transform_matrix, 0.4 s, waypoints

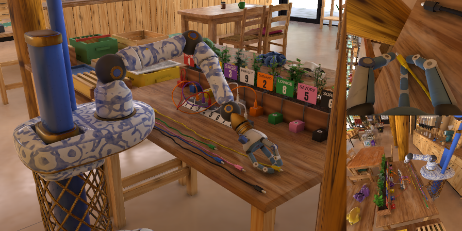R 381 -502 843, 2 -84 -55, -1 55 -84, 23, tips 0 -31 147, 12 6 146, -12 7 147. Base. Camera -519 -1250 1505, 52 77 -38, 82 -57 -4
matrix: -1.000 -0.006 0.019 0.381 -0.020 0.547 -0.837 -0.502 -0.006 -0.837 -0.547 0.843; gripper: 0.023; thumb: 0.000 -0.031 0.147; index: 0.012 0.006 0.146; middle: -0.012 0.007 0.147
base: 0.000 0.000 0.000

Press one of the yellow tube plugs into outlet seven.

matrix: -1.000 -0.006 0.019 0.381 -0.019 0.547 -0.837 -0.501 -0.005 -0.837 -0.547 0.843; gripper: 0.015; thumb: 0.000 -0.023 0.147; index: 0.011 0.007 0.147; middle: -0.010 0.006 0.146
